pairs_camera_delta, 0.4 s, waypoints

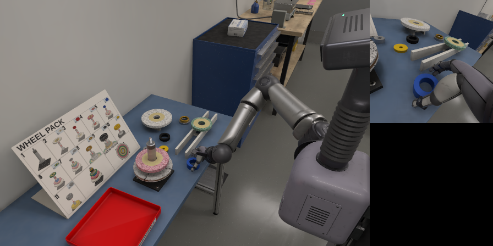R 36 161 1111, -52 66 54, 9 -59 80, 69, tips 13 -2 105, 20 80 105, 5 80 105, -9 34 55. Base. Camera 806, 0 -81 -59

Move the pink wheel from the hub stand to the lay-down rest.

position x=-8 y=-37 z=-38 rotation rx=-16.1 ry=+7.5 rz=+16.3 grip=+1 thumb thumb_x=+0 thumb_y=+0 thumb_z=+0 index index_x=+0 index_y=+0 index_z=+0 middle middle_x=+0 middle_y=+0 middle_z=+0 ring ring_x=+0 ring_y=+0 ring_z=+0 | base forward=+0 left=+0 turn_left=+0.0
